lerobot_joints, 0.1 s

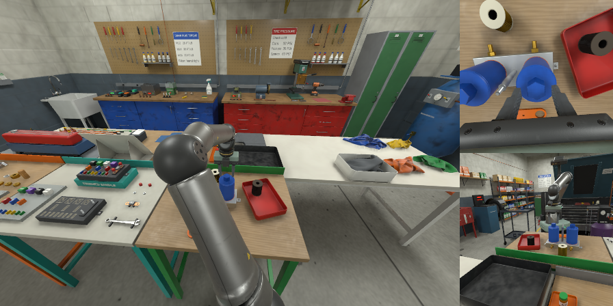R joints -21 33 -62 98 32 68 168, 502 -202 193, 0 0 -100, -60 -80 0, 50. Torso joints 512. Base. Camera 7 101 694, 70 -46 -55, -54 -84 0
{"j1.pos": -20.6, "j2.pos": 33.5, "j3.pos": -61.7, "j4.pos": 97.6, "j5.pos": 31.5, "j6.pos": 68.4, "j7.pos": 167.7, "grip.pos": 46, "t1.pos": 512.5, "forward.pos": 0.0, "left.pos": 0.0, "turn_left.pos": 0.0}

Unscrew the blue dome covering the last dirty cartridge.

{"j1.pos": -20.3, "j2.pos": 34.4, "j3.pos": -60.9, "j4.pos": 99.0, "j5.pos": 32.4, "j6.pos": 66.4, "j7.pos": 166.9, "grip.pos": 46, "t1.pos": 512.5, "forward.pos": 0.0, "left.pos": 0.0, "turn_left.pos": 0.0}
